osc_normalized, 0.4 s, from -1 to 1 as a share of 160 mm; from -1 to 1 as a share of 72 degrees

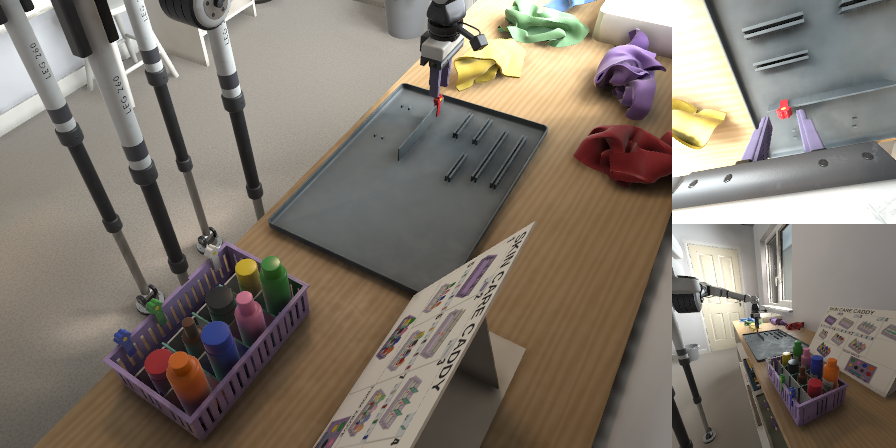R 633 274 864, 0 0 -100, -1 -100 0, 35. Base. Camera 1036 -719 1554, -40 56 -73, 84 54 -5

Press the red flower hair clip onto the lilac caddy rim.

[0.002, -0.002, -0.121, 0.000, 0.000, 0.000, 0.35, 0.000, 0.000, 0.000]
